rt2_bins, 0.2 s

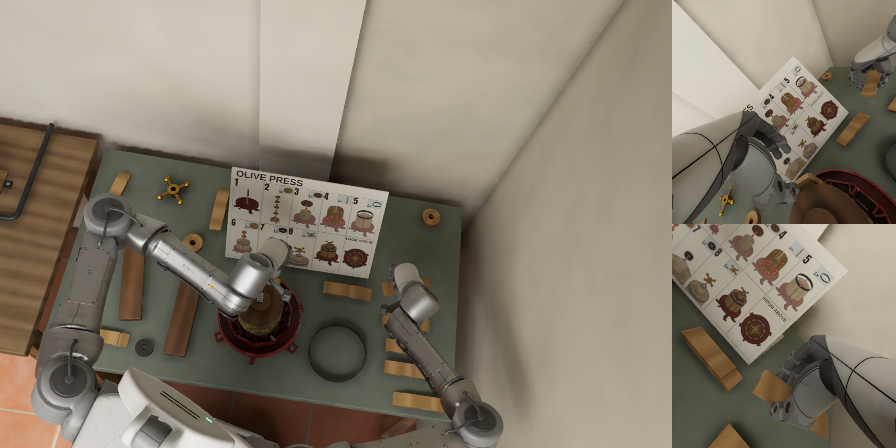R 685 -332 92, 6 -4 -100, 90 43 3, 29, tips 15 27 134, 25 72 136, 7 72 136, -11 47 60. L 553 -23 251, -1 2 -100, -100 10 1, 43, tips 14 -21 134, 26 -80 136, 7 -81 135, -11 -43 71. Base. Camera -9 -191 1769, 44 4 -90, 32 -94 11

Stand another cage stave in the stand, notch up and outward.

0 117 150 149 103 98 149 220 128 128 128 128 128 128 128 128 128 128 128 128 135 111 160 129 127 125 148 128 128 128 128 128 128 128 128 128 128 128 128 128 128 128
